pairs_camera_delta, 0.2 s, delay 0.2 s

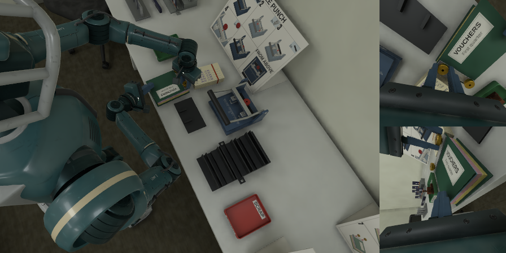R -164 -171 1020, 51 -55 66, 11 80 59, 0. L -17 -183 1025, -5 37 93, -76 -62 20, 23. Base. Camera 1745, 5 -38 -93

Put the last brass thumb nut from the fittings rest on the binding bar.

R: position x=+1 y=+3 z=+4 rotation rx=-0.8 ry=-0.1 rz=+0.1 grip=+1 | L: position x=-1 y=+1 z=+2 rotation rx=-2.9 ry=+18.6 rz=+47.7 grip=-6 | base forward=+0 left=+0 turn_left=+0.0
